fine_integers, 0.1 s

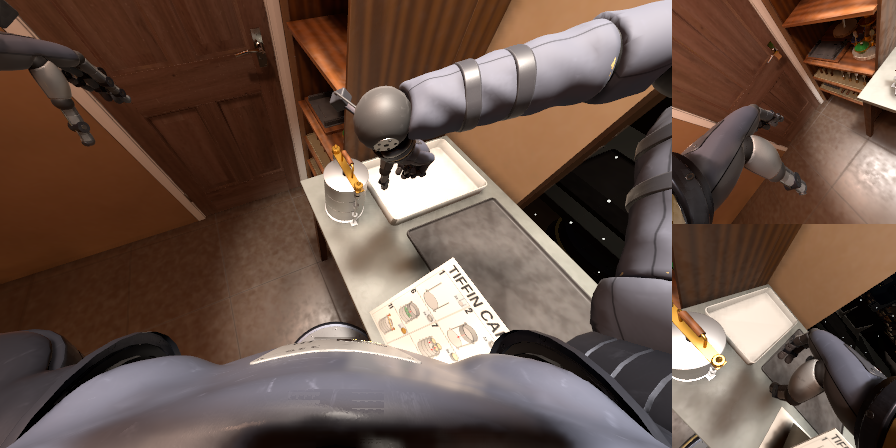R 453 -129 1111, 0 0 -100, 65 -76 0, 40, tips 15 19 124, 23 74 125, 7 74 125, -10 40 66, -21 39 60. L 480 401 1242, 0 0 -100, -100 0 0, 96, tips 15 12 123, 21 -106 124, 4 -106 125, -13 -107 122, -28 -104 102. Base. Camera 117 0 1484, 51 0 -86, 0 -100 0
45259,-12883,111090,-29445,-10866,16,3972,1516,1928,12436,2336,7382,12546,673,7417,12544,-977,4037,6585,-2149,3875,5974,47972,40111,124233,22216,-22202,-1,9600,1511,1200,12309,2107,-10566,12423,400,-10620,12530,-1251,-10690,12154,-2811,-10438,10221,0,0,0

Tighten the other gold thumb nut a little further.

done
